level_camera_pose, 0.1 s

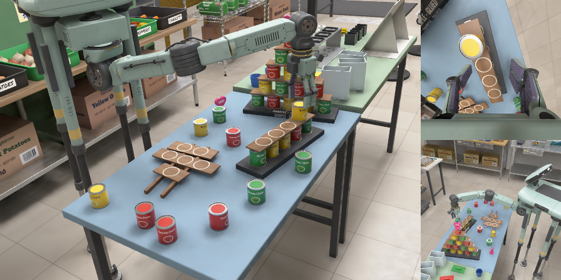R 253 583 1296, 0 100 0, 49 0 -87, 76. Base. Camera 769, -4 48 87, 100 8 0
R563646574500600500549500413076 B500500500

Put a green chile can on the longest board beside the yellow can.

R562647567500600500534500406076
